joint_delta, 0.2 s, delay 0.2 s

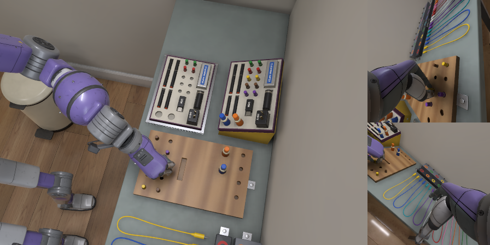R joints 24 33 -12 144 21 -103 33, 362 -192 129, -10 0 -99, 99 0 -10, 96, tips 15 -12 123, 21 106 124, 4 106 125, -13 107 122. L joints 37 30 -37 110 16 -60 -14, 485 114 17, 33 27 -91, -63 78 0, 0, tips 15 -36 124, 16 -57 126, 6 -43 74, -10 -40 66. Torso joints 449. Base. Camera 572 -119 914, -4 37 -93, 100 7 -2

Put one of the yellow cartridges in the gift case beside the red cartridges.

R501500499500500499500500 L533580556527652474468500t500492498i501508499m500500497r500500497
